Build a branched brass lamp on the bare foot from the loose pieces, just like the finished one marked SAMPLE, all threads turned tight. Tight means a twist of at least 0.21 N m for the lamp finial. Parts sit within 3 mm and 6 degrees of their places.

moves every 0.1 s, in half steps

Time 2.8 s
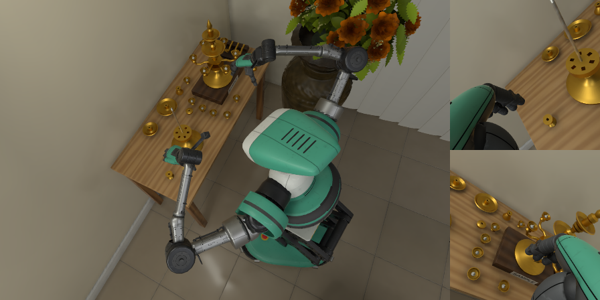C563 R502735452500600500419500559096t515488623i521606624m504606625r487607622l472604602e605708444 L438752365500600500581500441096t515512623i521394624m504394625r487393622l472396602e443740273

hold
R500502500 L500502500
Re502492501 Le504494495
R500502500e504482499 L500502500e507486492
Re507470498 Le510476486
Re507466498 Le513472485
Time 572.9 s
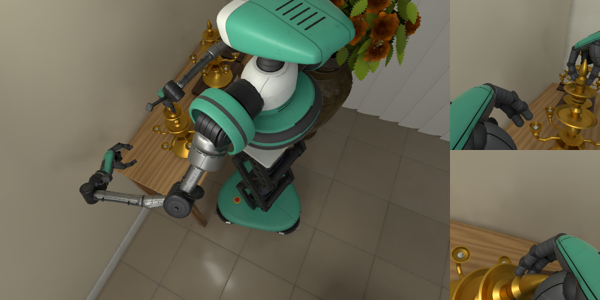C563 R421740424500600500440500580028t515523625i524566626m506566626r490543556l478542551e496689465 L386742369557566548535534413043t515483624i524424626m507425626r490460566l479461560e446718314

R500498500500456500500t500498500i500502500m500502500
R502500501500428500500t500495500i500507500m500507500r500499502l500499501e532482558
R502500501498406499500t500497500r500499504l501497503
R502500501498394499500t500499500l500499504
R502500501498392499500r500499507l500499503e547476558
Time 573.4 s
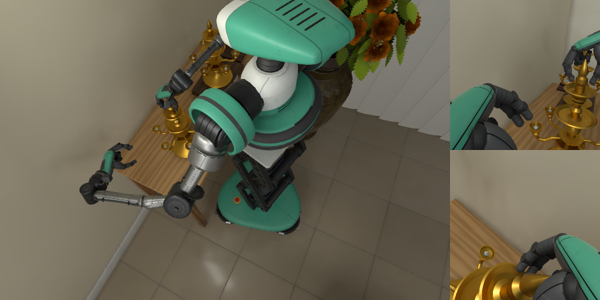C563 R422740424501600500404501529039t515519625i524573626m506573626r490542559l478540553e504685478 L386742369557566548535534413043t515483624i524424626m507425626r490460566l479461560e446718314

R502500501498392499500r500499505l501499505
R500500500498394499500t500501500r500499505
R500500500497402501500i499500500r500500502l501499504e509472518
R500498500497410501500
R499498502497412501500r500500501
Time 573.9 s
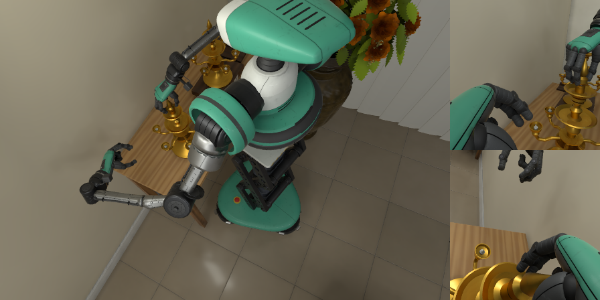C563 R422740424500600501413501452038t515520625i524573626m506574626r490541565l479539559e509678485 L386742369557566548535534413043t515483624i524424626m507425626r490460566l479461560e446718314

R500500500496410499500
R500498500498408499500
R501498498498402499500
R501500498498400499500
R503500497498414499500e443490432
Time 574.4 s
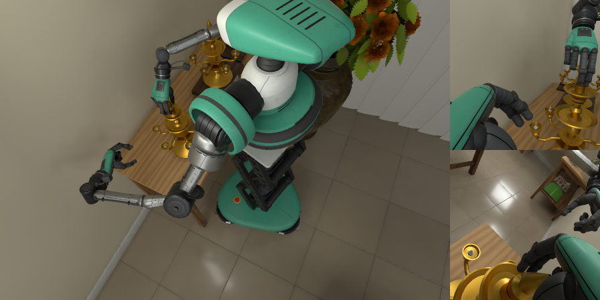C563 R422740424500600500482500402038t515520625i523573626m506574626r490540566l479539559e501684474 L386742370557567548535533413043t515483624i524424626m507425626r490460566l479461560e446718314

R503500497500434500500
R502498501500464500500
R502500501500486500500
R501500503
hold
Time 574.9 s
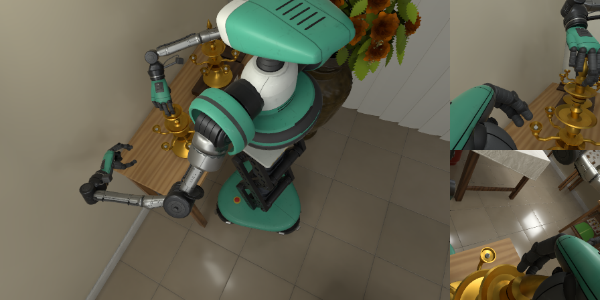C563 R422740424500600499513499401038t515520625i523573626m506574626r490540566l479539559e495682466 L386742369557566548535534413043t515483624i524424626m507425626r490460566l479461560e446718314

hold
hold
hold
R499500502
hold
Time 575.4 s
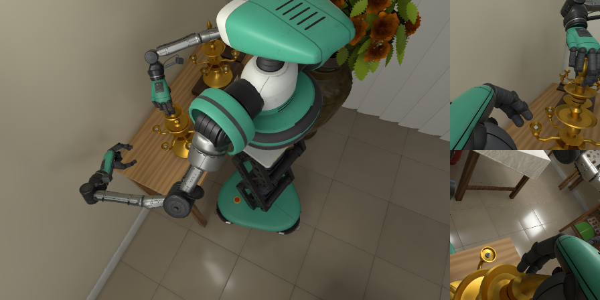C563 R422740424500600500513500401038t515520625i523573626m506574626r490540566l479539559e495682466 L386742369557566548535534413043t515483624i524424626m507425626r490460566l479461560e446718314

hold
R500500500
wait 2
Rt500506500i500494500m500493500
Ri500489500m500488500
Rt500506500i500494500m500494500
Rt500501499i500494499m500494499
